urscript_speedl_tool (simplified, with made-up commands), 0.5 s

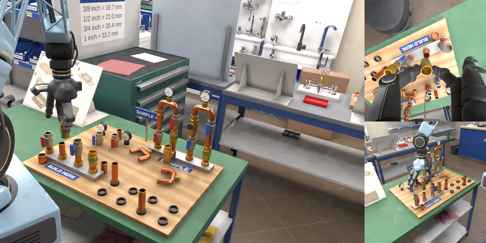R -373 536 1039, 0 100 0, -58 0 82, 22, tips 0 -21 175, 30 102 174, 0 24 177, -30 96 176. Base. Camera 718, 4 42 90, 100 -9 0

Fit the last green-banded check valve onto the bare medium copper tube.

speedl(in_tool([0.023, 0.003, 0.016, 0.00, -0.01, 0.10]), a=5)
rq_move(244)
set_thumb([0.000, 0.000, 0.000])
set_index([0.000, 0.000, 0.000])
set_middle([0.000, 0.000, 0.000])
set_ring([0.000, -0.003, 0.002])
set_base([0.000, 0.000, 0.000])
